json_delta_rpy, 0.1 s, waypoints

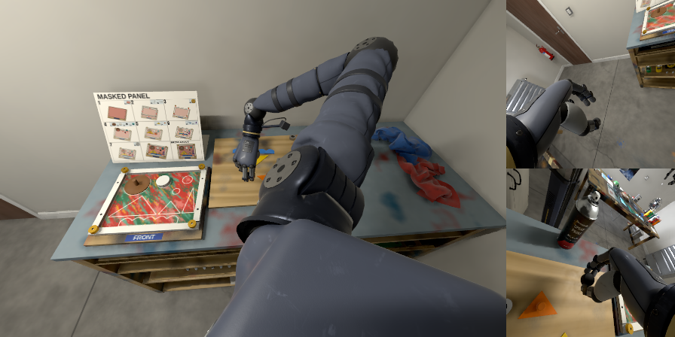R 258 -451 985, -1 0 -100, -13 99 0, 22, tips 16 27 124, 24 63 126, 6 64 125, -10 43 56, -22 42 51. L 375 481 1242, 0 0 -100, -94 34 0, 34, tips 15 -22 124, 24 -72 126, 6 -71 125, -10 -40 66, -22 -39 60. Base. Head -66 49. Camera 82 -72 1498, 27 -60 -75, -91 -41 0

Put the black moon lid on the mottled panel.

{"right": {"position": {"x": 109.7, "y": 48.7, "z": 0.0}, "rotation": {"roll": 0.1, "pitch": -0.3, "yaw": -0.3}, "grip": 0.07, "thumb": {"thumb_x": 1.6, "thumb_y": 11.1, "thumb_z": -2.8}, "index": {"index_x": -1.6, "index_y": -8.1, "index_z": -2.1}, "middle": {"middle_x": -0.3, "middle_y": -4.1, "middle_z": -1.4}, "ring": {"ring_x": -0.1, "ring_y": 0.2, "ring_z": -0.3}, "little": {"little_x": 0.7, "little_y": -0.9, "little_z": 0.8}}, "left": {"position": {"x": 0.9, "y": 0.9, "z": -0.3}, "rotation": {"roll": 0.0, "pitch": -0.1, "yaw": 0.0}, "thumb": {"thumb_x": 0.1, "thumb_y": 0.2, "thumb_z": 0.0}, "index": {"index_x": 0.1, "index_y": -0.5, "index_z": 0.0}, "middle": {"middle_x": 0.0, "middle_y": 0.7, "middle_z": 0.1}, "ring": {"ring_x": -0.1, "ring_y": -0.3, "ring_z": -0.4}, "little": {"little_x": 0.5, "little_y": -0.8, "little_z": -0.8}}, "head": {"pan": 0.3, "tilt": 0.0}}
